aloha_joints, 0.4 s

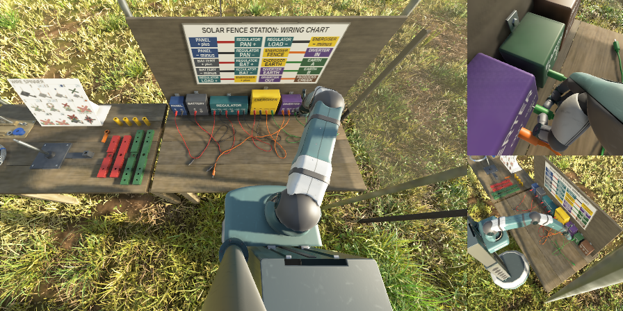R joints 22 73 63 21 82, 725 -237 67, 44 47 -77, 0 -86 -51, 2, tips 18 34 106, 18 57 108, 7 46 62. Torso joints 786. Base. Head 0 64. Camera 1 173 896, 44 0 -90, 0 -100 0
[0.392, 1.279, 1.102, 0.373, 1.430, 0.02, 0.018, 0.034, 0.106, 0.018, 0.057, 0.108, 0.007, 0.046, 0.062, 0.786, 0.000, 0.000, 0.000, 0.001, 1.116]

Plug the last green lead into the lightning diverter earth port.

[0.383, 1.324, 1.000, 0.428, 1.436, 0.00, 0.021, 0.052, 0.095, 0.023, 0.038, 0.094, 0.007, 0.045, 0.063, 0.786, 0.000, 0.000, 0.000, 0.001, 1.116]
